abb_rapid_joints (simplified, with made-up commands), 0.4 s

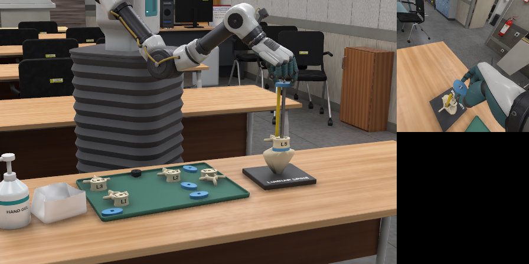R joints 41 7 87 16 -86 21, 637 -233 303, 9 34 -93, 98 -21 1, 21, tips 16 22 124, 15 72 125, 6 44 68, -10 41 60, -21 40 55. Torso joints 387. Base. Camera 1070 -1768 575, -40 88 -26, 91 42 1
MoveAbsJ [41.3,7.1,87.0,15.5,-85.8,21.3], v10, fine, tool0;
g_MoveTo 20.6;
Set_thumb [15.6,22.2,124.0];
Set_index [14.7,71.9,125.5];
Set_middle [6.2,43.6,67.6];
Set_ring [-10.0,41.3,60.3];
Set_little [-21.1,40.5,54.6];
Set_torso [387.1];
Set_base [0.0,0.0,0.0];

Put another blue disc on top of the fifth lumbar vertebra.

MoveAbsJ [40.5,7.0,86.4,15.4,-84.4,21.0], v30, fine, tool0;
g_MoveTo 5.5;
Set_thumb [14.6,26.2,124.0];
Set_index [15.7,67.5,124.1];
Set_middle [6.2,43.6,67.8];
Set_ring [-10.4,41.5,60.0];
Set_little [-21.0,40.2,54.3];
Set_base [0.1,0.1,0.0];
